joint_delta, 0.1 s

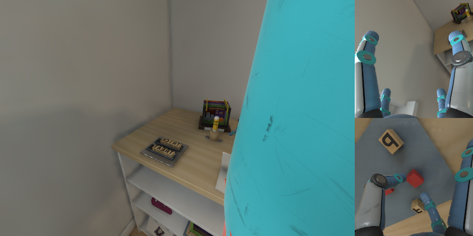R joints -41 46 34 98 -123 87 -128, 71 -661 52, -8 -1 -100, 18 -98 0, 36, tips 0 -25 124, 92 0 112, 0 24 123, -96 0 108. L joints 11 42 20 115 -64 72 -128, 409 290 410, 36 -93 -7, -92 -37 11, 126, tips 0 73 123, 73 0 123, 0 -73 123, -73 0 123. Torso joints 609. Base. Head -59 25. Camera 123 -79 376, 47 -78 -42, -86 -51 0

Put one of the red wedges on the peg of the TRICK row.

R514494480480483484497501t500500500i504500496m500500500 L500500500500500500501500 B500500500
